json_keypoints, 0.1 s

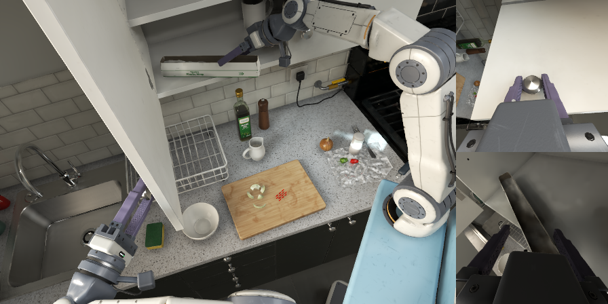R 856 -321 579, 78 8 -61, -15 -94 -32, 80. L 778 153 616, 18 -98 0, 0 0 100, 33. Camera 441 303 1088, 39 -49 -78, -86 -49 -13
{"right": {"points": [761.8, -331.5, 653.0, 863.4, -274.6, 595.2, 848.6, -368.3, 563.4]}, "left": {"points": [757.1, 271.4, 616.0, 778.5, 153.3, 642.7, 778.5, 153.3, 589.3]}}

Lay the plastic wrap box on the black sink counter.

{"right": {"points": [763.1, -332.0, 653.1, 864.1, -274.5, 594.9, 850.1, -368.4, 563.6]}, "left": {"points": [756.9, 271.5, 616.0, 778.7, 153.5, 639.5, 778.7, 153.5, 592.1]}}
